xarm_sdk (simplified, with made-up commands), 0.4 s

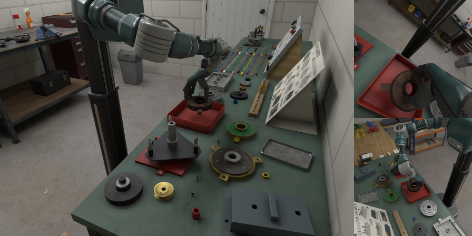R 413 2 95, 18 -3 -98, -98 7 -18, 72, tips 16 15 125, 21 102 125, 4 102 125, -12 96 121, -28 95 107. Base. Camera 713 -849 534, -37 78 -51, 91 42 -2
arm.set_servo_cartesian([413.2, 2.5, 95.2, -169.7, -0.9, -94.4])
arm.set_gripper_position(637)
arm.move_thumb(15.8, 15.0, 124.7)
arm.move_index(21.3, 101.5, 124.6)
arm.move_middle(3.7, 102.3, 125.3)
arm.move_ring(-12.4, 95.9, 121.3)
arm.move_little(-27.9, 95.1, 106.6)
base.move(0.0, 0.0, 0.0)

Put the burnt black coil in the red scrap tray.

arm.set_servo_cartesian([412.8, 2.8, 78.9, -169.5, -0.9, -94.7])
arm.set_gripper_position(504)
arm.move_thumb(17.3, 51.9, 113.8)
arm.move_index(20.3, 79.4, 127.3)
arm.move_middle(5.3, 89.5, 126.1)
arm.move_ring(-11.9, 90.7, 121.6)
arm.move_little(-28.0, 95.6, 106.6)
base.move(0.0, -0.1, 0.0)
